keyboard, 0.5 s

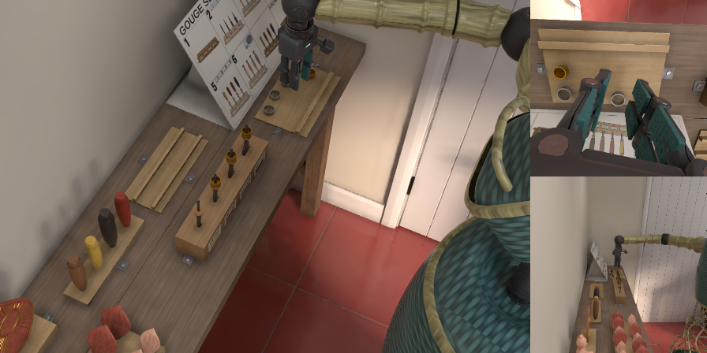R 116 1389 1293, 1 100 0, -65 0 -76, 30. Base. Camera 1497, 3 81 58, 100 -3 0

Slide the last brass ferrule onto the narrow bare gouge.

> d45 f38 w84
